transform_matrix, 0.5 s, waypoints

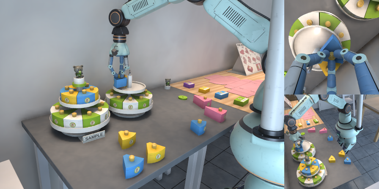R 562 221 192, -3 1 -100, 99 16 -2, 11, tips 0 -13 146, 12 6 146, -13 7 146. Base. Camera -232 819 455, 68 -65 -34, -67 -74 5
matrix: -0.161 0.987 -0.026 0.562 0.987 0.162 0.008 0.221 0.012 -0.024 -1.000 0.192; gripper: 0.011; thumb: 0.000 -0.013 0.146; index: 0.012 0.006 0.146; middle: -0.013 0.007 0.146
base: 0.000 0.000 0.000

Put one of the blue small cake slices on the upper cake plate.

matrix: -0.164 0.986 -0.032 0.562 0.986 0.165 0.011 0.220 0.016 -0.029 -0.999 0.181; gripper: 0.019; thumb: 0.000 -0.017 0.146; index: 0.016 0.009 0.146; middle: -0.017 0.010 0.146
